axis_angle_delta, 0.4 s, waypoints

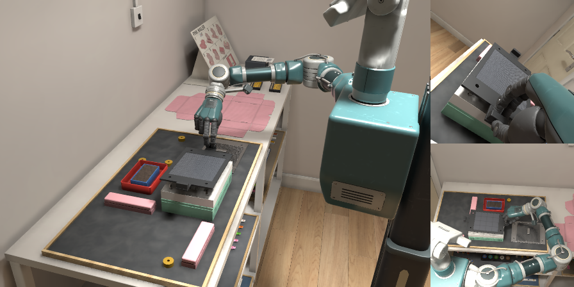R 489 -188 125, -6 26 -96, -16 95 27, 7, tips 16 39 123, 23 61 125, 6 60 125, -10 43 56, -22 42 51. Base. Camera 20 855 743, 35 -81 -48, -91 -41 2

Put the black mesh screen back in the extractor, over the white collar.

position: 0.0 0.1 -0.7; rotation: -0.84 0.38 0.39 0.8; gripper: 0.0; thumb: 0.1 1.3 -0.5; index: -0.2 -0.9 -0.4; middle: -0.1 -1.0 -0.5; ring: 0.0 -0.1 0.0; little: 0.1 -0.1 0.0
base: 0.0 0.0 0.0
